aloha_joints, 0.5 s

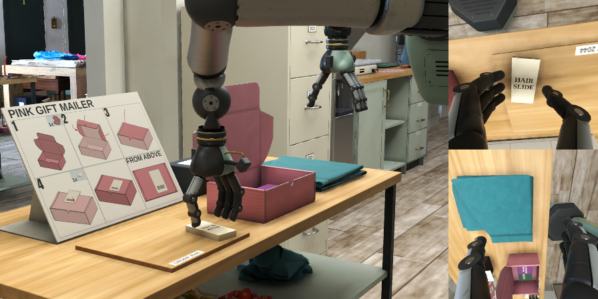R joints 131 53 -135 110 -72 18 -40, 496 -346 218, 0 -1 -100, -100 0 0, 126, tips 0 -75 145, 23 74 147, 0 74 147, -23 74 147. L joints 94 49 -116 108 -67 -5 46, 480 272 50, 1 0 -100, 19 98 0, 64, tips 0 42 145, 23 -39 146, 0 -40 146, -23 -40 147. Torso joints 753. Camera -316 1409 433, 55 -82 -18, -83 -56 0
[1.644, 0.860, -2.026, 1.881, -1.168, -0.084, 0.799, 0.51, 0.000, 0.042, 0.145, 0.023, -0.039, 0.146, 0.000, -0.040, 0.146, -0.023, -0.040, 0.147, 2.279, 0.916, -2.357, 1.912, -1.255, 0.311, -0.692, 1.00, 0.000, -0.075, 0.145, 0.023, 0.074, 0.147, 0.000, 0.074, 0.147, -0.023, 0.074, 0.147, 0.753]

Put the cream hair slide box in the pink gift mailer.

[1.601, 0.855, -2.034, 1.851, -1.125, -0.109, 0.763, 0.51, 0.000, 0.042, 0.145, 0.023, -0.040, 0.146, 0.000, -0.040, 0.146, -0.023, -0.040, 0.147, 2.279, 0.917, -2.357, 1.913, -1.255, 0.311, -0.691, 1.00, 0.000, -0.075, 0.145, 0.023, 0.074, 0.147, 0.000, 0.074, 0.147, -0.023, 0.074, 0.147, 0.753]
